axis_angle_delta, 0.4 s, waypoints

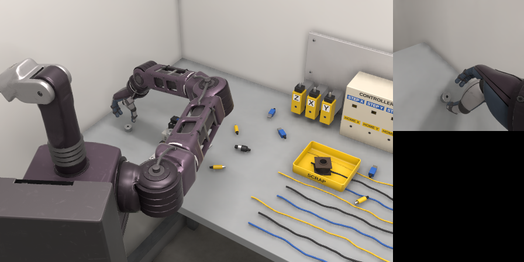R 576 36 53, 0 0 -100, 49 87 0, 44, tips 12 11 104, 20 68 105, 5 68 105, -9 34 55, -18 32 50. Base. Camera -685 -349 1042, 77 11 -63, 10 -99 -4

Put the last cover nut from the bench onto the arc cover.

position: -0.3 -0.2 -4.1; gripper: 4.4; thumb: 0.1 0.0 0.0; index: 0.1 0.0 0.0; middle: 0.0 0.0 0.0; little: 0.0 0.0 0.0
